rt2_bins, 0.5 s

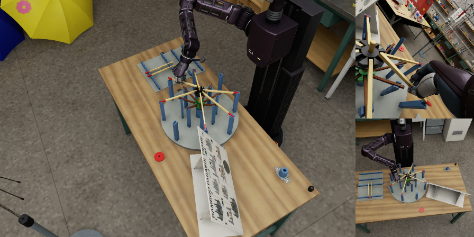R 491 -128 209, -3 -4 -100, 96 26 -4, 3, tips 12 30 105, 20 45 105, 5 47 105, -8 35 51, -18 34 46. Base. Camera 1003 772 1310, -27 -52 -81, -85 53 -6

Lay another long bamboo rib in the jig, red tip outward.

0 128 128 125 126 131 128 255 128 128 128 128 128 128 128 128 128 128 128 128 128 128 128 128 128 128
